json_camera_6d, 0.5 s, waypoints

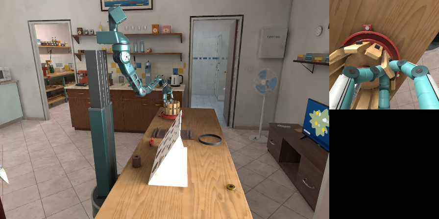R 29 -62 1950, 6 98 17, -98 3 19, 5, tips 0 -6 147, 16 9 152, -6 3 148. Base. Camera 635, 0 -96 -28
{"arm": {"position": [0.029, -0.062, 1.950], "rotation": [-0.177, 0.174, -0.969, -0.982, 0.031, 0.185], "gripper": 0.005, "thumb": [0.000, -0.006, 0.147], "index": [0.016, 0.009, 0.152], "middle": [-0.006, 0.003, 0.148]}, "base": [0.000, 0.000, 0.000]}

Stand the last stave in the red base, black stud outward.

{"arm": {"position": [0.029, -0.050, 1.954], "rotation": [-0.177, 0.175, -0.969, -0.982, 0.032, 0.185], "gripper": 0.029, "thumb": [0.000, 0.013, 0.133], "index": [-0.024, -0.014, 0.118], "middle": [0.024, -0.013, 0.120]}, "base": [0.000, 0.000, 0.000]}
